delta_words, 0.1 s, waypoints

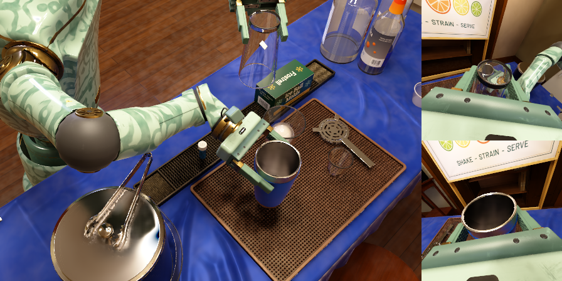R 141 666 412, 77 28 -58, -60 1 -80, 88. L 104 481 598, 10 28 -95, -99 -1 -11, 63. Camera 840, 0 81 59, 100 0 0

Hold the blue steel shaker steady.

R left 15 down 10 away 48 ccw 7 close 10 L left 21 down 5 near 28 ccw 1 close 10
